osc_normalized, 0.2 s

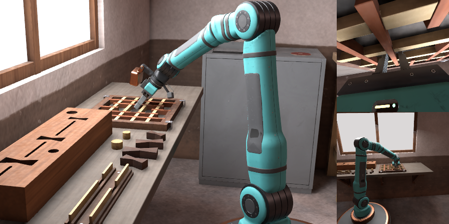R 530 -521 22, 59 -10 -80, 16 99 -1, 28. Camera 369 1407 546, 2 -96 -28, -100 -2 1

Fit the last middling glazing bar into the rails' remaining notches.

[-0.005, -0.002, 0.017, 0.000, 0.000, 0.000, 0.49]
